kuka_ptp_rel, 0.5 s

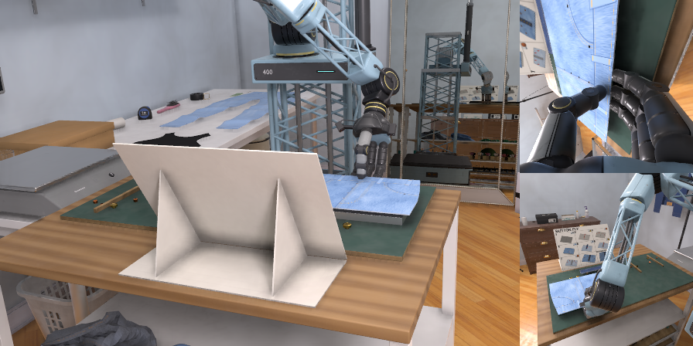R joints -8 68 50 130 -128 79 -32, 518 362 52, 67 0 -74, -74 0 -67, 3, tips 0 -11 174, 30 15 179, 0 15 179, -30 15 179. Torso joints 581. Base. Camera 1952 777 520, -86 -43 -29, -43 90 -7

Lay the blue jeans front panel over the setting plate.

PTP_REL {A1 2.92, A2 -1.05, A3 1.74, A4 -1.53, A5 4.14, A6 -6.37, A7 -5.01}
GRIP(5.3)
SET_thumb({thumb_x 0.0, thumb_y -2.7, thumb_z 0.3})
SET_index({index_x 0.0, index_y 3.8, index_z 0.9})
SET_middle({middle_x 0.0, middle_y 3.3, middle_z 0.6})
SET_ring({ring_x 0.0, ring_y 3.0, ring_z 0.5})
